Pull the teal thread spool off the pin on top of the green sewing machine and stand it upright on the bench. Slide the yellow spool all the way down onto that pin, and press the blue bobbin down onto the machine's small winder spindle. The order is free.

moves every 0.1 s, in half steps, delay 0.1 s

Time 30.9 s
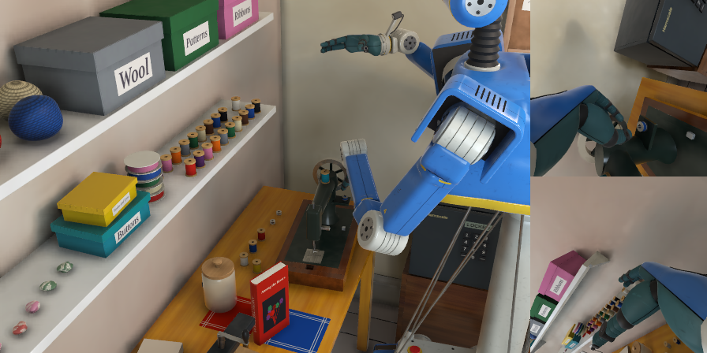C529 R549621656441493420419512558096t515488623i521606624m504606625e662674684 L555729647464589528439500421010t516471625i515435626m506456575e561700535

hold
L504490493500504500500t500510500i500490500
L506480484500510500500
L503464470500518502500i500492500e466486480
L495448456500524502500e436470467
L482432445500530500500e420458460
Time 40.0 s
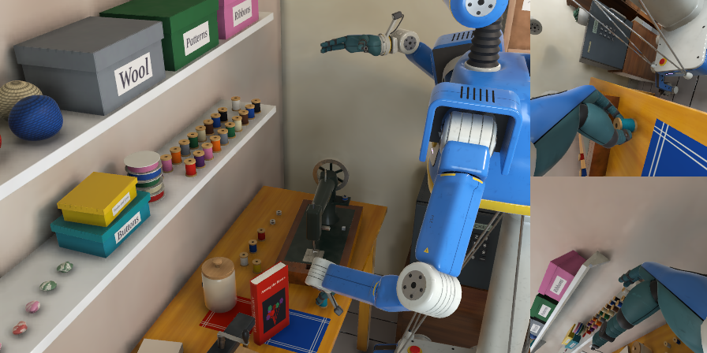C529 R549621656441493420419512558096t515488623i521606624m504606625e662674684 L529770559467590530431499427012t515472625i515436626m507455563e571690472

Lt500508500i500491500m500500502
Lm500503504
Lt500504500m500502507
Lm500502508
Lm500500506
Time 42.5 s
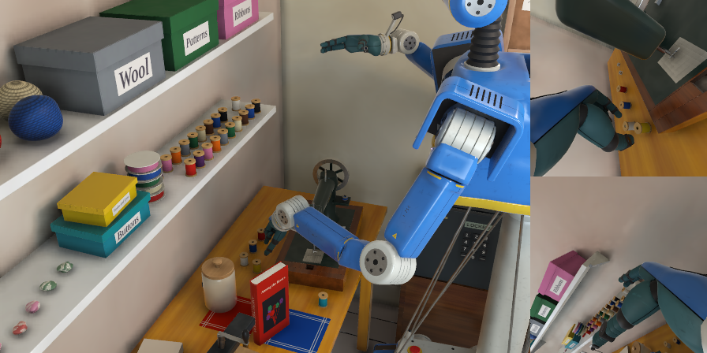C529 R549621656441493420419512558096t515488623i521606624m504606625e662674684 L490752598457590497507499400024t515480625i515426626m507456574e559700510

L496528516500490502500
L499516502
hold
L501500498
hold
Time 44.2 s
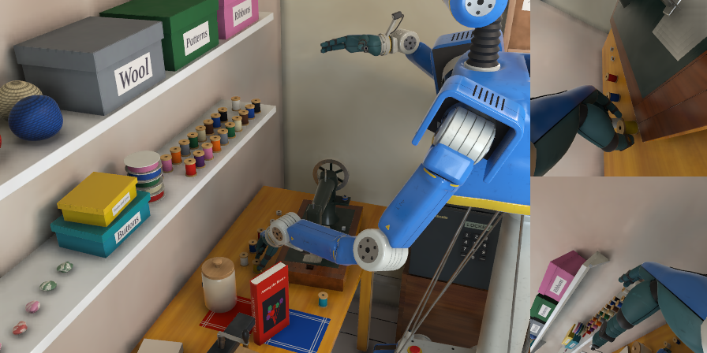C529 R549621656441493420419512558096t515488623i521606624m504606625e662674684 L483768600456590495511500401024t515480625i515426626m507456574e556699519

hold
L500500498
hold
Lt500494500i500507500
hold
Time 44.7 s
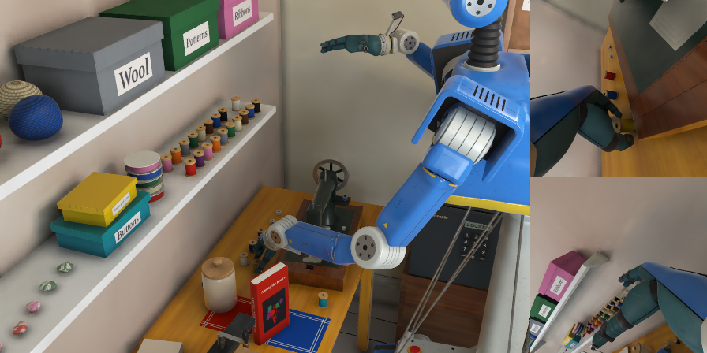C529 R549621656441493420419512558096t515488623i521606624m504606625e662674684 L482769600456590495511500401022t515479625i515427626m507456574e556699520

Lt500494500i500507500
Lt500495500i500507500
Lt500495500i500507500
Lt500495500i500508500
Lt500498499i500504499
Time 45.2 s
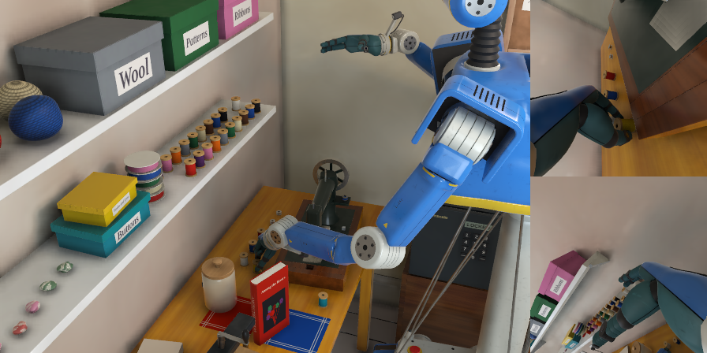C529 R549621656441493420419512558096t515488623i521606624m504606625e662674684 L482769600456590495511500401011t515472625i515436627m507456574e556699520

Lt500494498i501507497m500500499
Lt501491497i502509496m500500497
hold
Li501508498m500500497
Lm500500497
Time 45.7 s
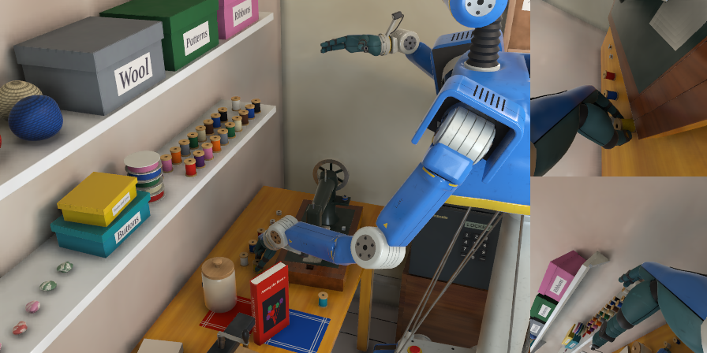C529 R549621656441493420419512558096t515488623i521606624m504606625e662674684 L482769600456590495511500401010t515472624i516438625m507456571e556699519

L502492500m500500497
L502482500
L501468498m500500497
L501454498
L501454498
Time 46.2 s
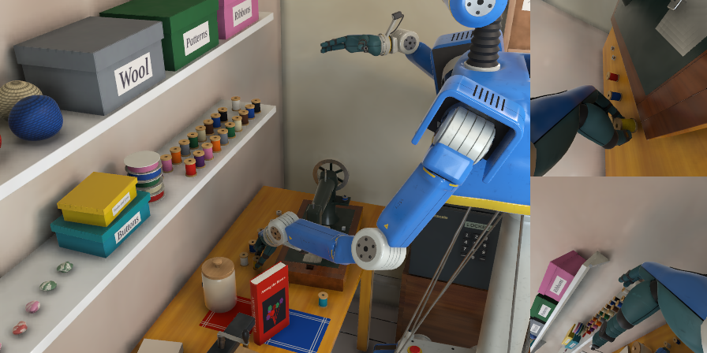C529 R549621656441493420419512558096t515488623i521606624m504606625e662674684 L483764600456590495511500401010t515471624i515438626m507456567e556699518

L501464498m500500497
L501478498
hold
L500496498m500499498
hold
hold
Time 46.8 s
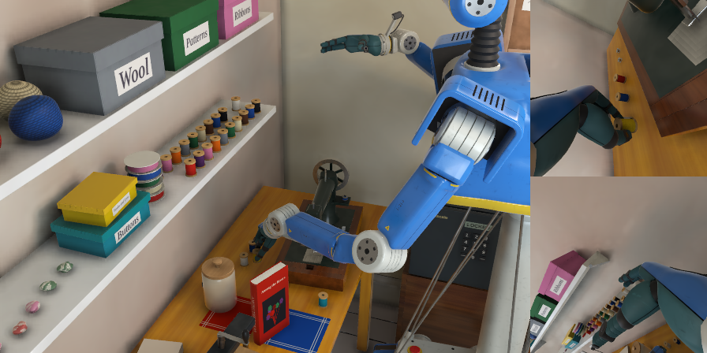C529 R549621656441493420419512558096t515488623i521606624m504606625e662674684 L482759600456590495511500401010t515471624i515438626m507455563e556699516

hold
L504488501500504500500
L507476502500508500500
L515458509500518500500e490492486
L522442515502526500500
L534426522502534500500
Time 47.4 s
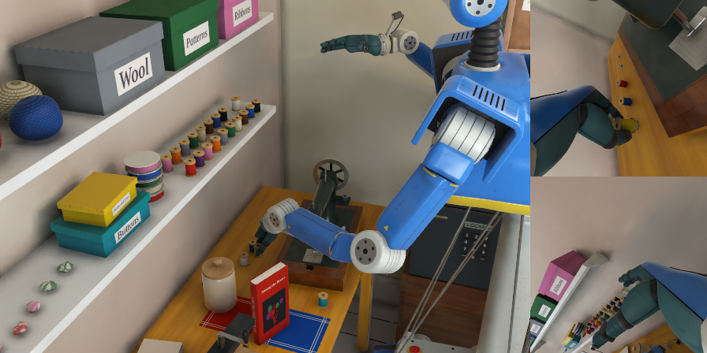C529 R549621656441493420419512558096t515488623i521606624m504606625e662674684 L485752602456590500500500400010t515471624i515438626m507455563e554697514

L542418527500538500500
L550414535500538500500
L555414540500536500500
L560414541500536500500
L562416542500536498500
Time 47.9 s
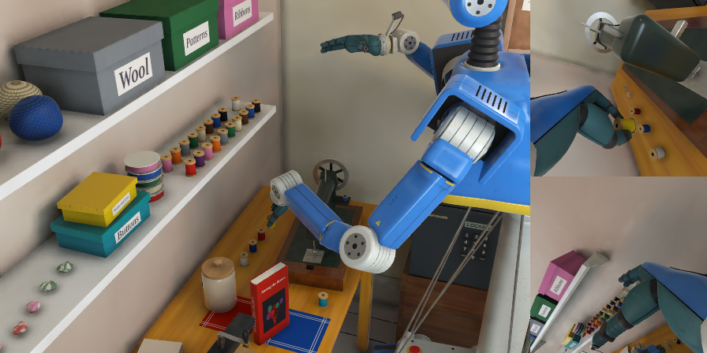C529 R549621656441493420419512558096t515488623i521606624m504606625e662674684 L497732611458589514468500405010t515471624i515438626m507455563e546692511

L562418542501534498500
L563420544502532500500
L565422545500532500500
L568424547500534500500e476480545
L570426548500536498500
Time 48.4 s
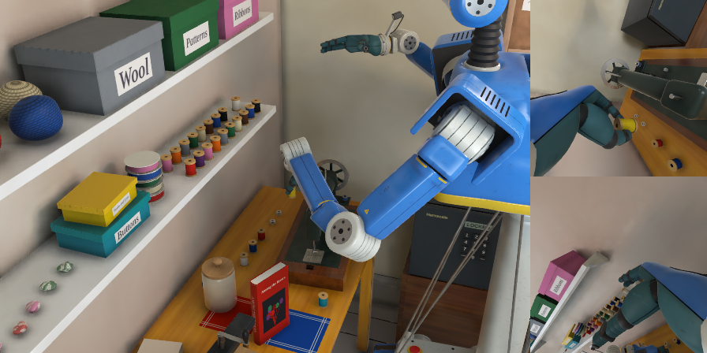C529 R549621656441493420419512558096t515488623i521606624m504606625e662674684 L514712624464590525442500418010t515471624i515438626m507455563e539686518

L570430548500536498500
L568436549502536500500
L565446545502538500500
L562462540500538500500
L554476536500538500500
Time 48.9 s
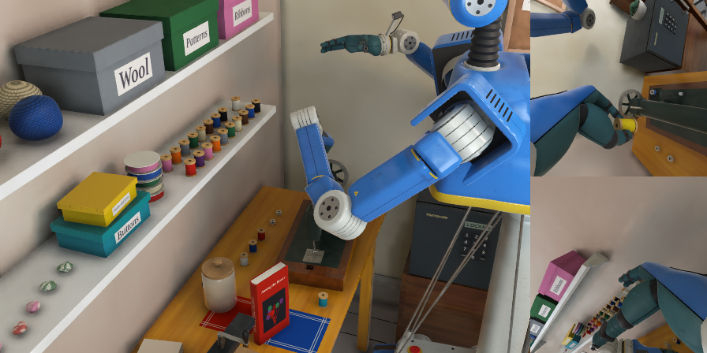C529 R549621656441493420419512558096t515488623i521606624m504606625e662674684 L531699636474590536419500441010t515471624i515438626m507455563e534680531

L542498527501534498500e490478535
L529514517501528498500e487478522
L515520509500516500500e490486511
L507516502
L504508499
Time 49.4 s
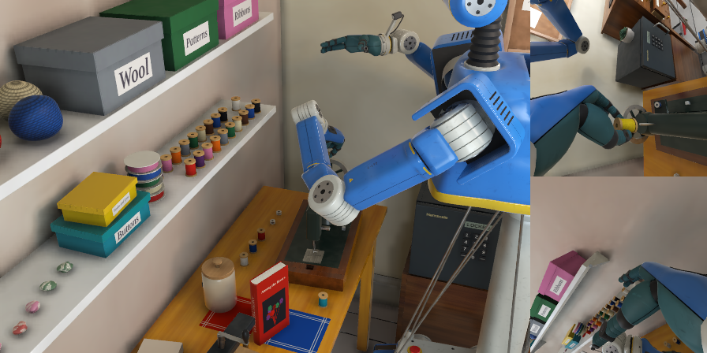C529 R549621656441493420419512558096t515488623i521606624m504606625e662674684 L537701641482590540409500458010t515471624i515438626m507455563e532676536

hold
hold
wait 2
L501500496
L501506496502500500500
L503512495
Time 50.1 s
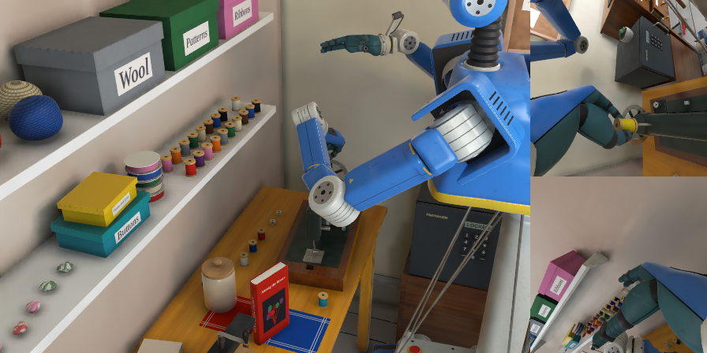C529 R549621656441493420419512558096t515488623i521606624m504606625e662674684 L537703641482590540409501458010t515471624i515438626m507455563e532677536

L503516497
L501520498
L501524498
L501532498
L501538498
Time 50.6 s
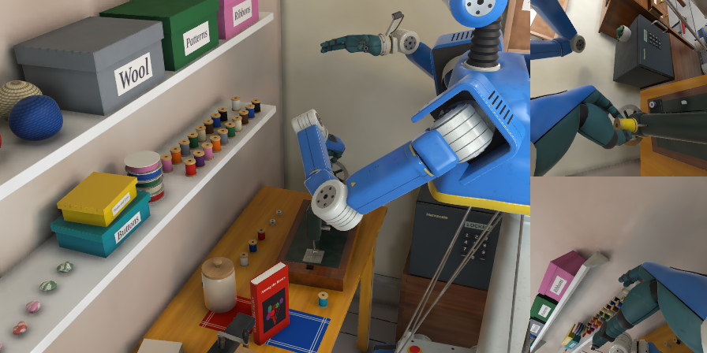C529 R549621656441493420419512558096t515488623i521606624m504606625e662674684 L538709641482590541409501458010t515471624i515438626m507455563e534679535

L501536498
L501530498
L501522498
L501514498
hold
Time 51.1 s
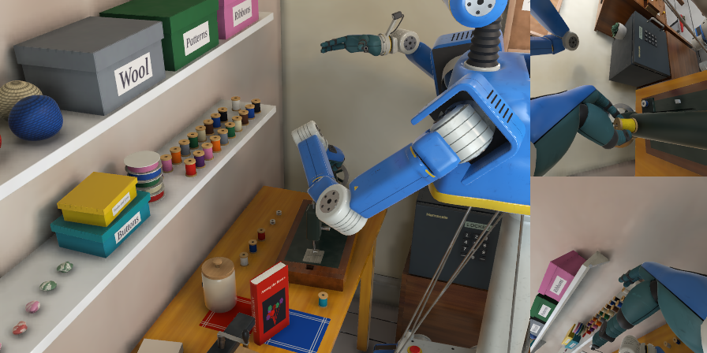C529 R549621656441493420419512558096t515488623i521606624m504606625e662674684 L538716641482590541409501458010t515471624i515438626m507455563e536682535

L501500498
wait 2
Lt501496499i501505499
Lt501500500i500501500
Lt500502500i500498500
Lt500504500i500496500
Lt500508500i500490500m500500502
Li500490500m500502506
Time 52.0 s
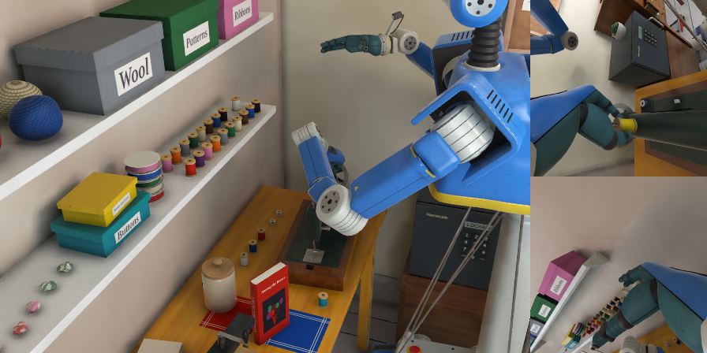C529 R549621656441493420419512558096t515488623i521606624m504606625e662674684 L538717641482590540409501458017t515476624i515433626m507455563e537682535

Lt500503500i500494500m500500506
Lm499500506
Lm499500506
hold
L501492496m500501503
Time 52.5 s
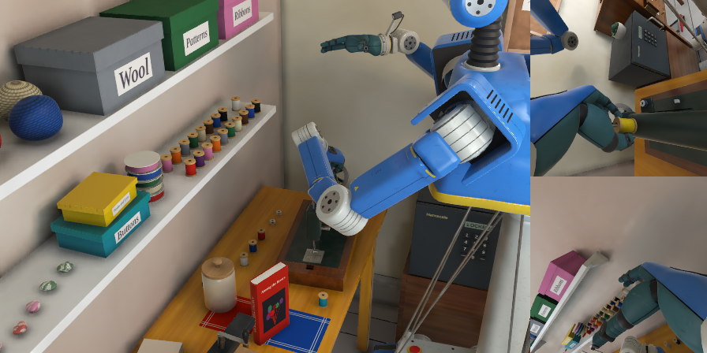C529 R549621656441493420419512558096t515488623i521606624m504606625e662674684 L538717641482590541409501458022t515479624i515427626m506456573e537682535

L502484493
L504468491m500500501
L505448488
L513432476t500512500i500489499
L525426459t500524500i500477499
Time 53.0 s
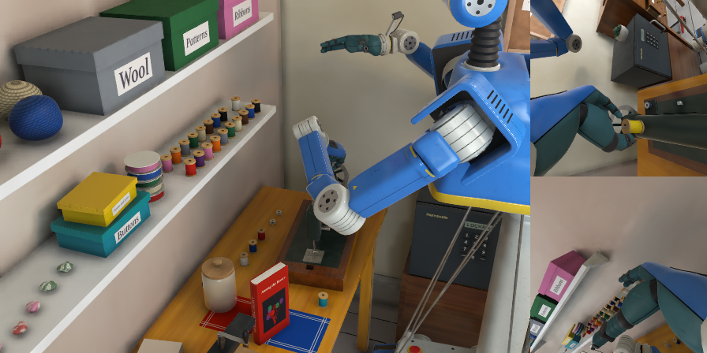C529 R549621656441493420419512558096t515488623i521606624m504606625e662674684 L539708639482590541409501458025t515481624i515425626m506456574e534680533

L535436442t501528500i500473499
L541450434t500522499i500481499
L540464436t500513498i500488498
L535472450
L526478463
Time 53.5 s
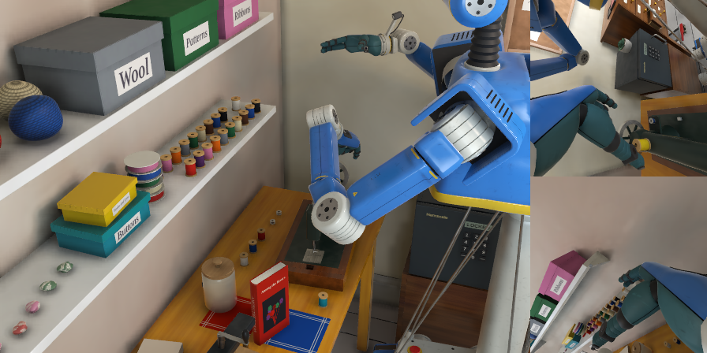C529 R549621656441493420419512558096t515488623i521606624m504606625e662674684 L548696625482589541409501458070t515511623i515395624m506456574e533680521

L516484475
L509490487
hold
hold
L501498498
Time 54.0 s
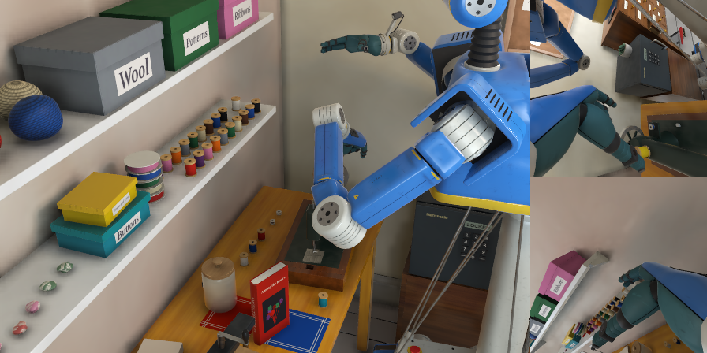C529 R549621656441493420419512558096t515488623i521606624m504606625e662674684 L550694622482590541409501458072t515512623i515394624m506456574e533680519

hold
hold
hold
hold
hold
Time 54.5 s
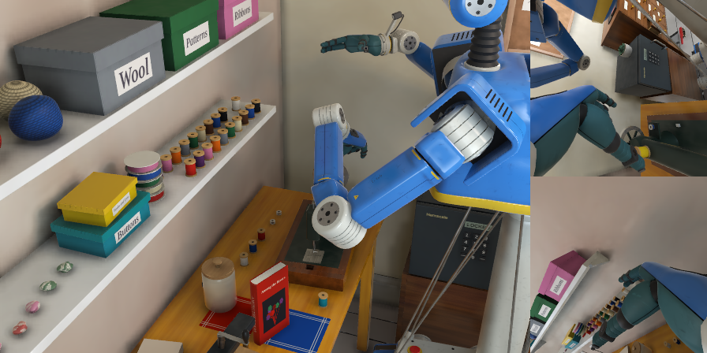C529 R549621656441493420419512558096t515488623i521606624m504606625e662674684 L550694622482590541409501458072t515512623i515394624m506456574e533680519

hold
hold
hold
hold
hold
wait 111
done
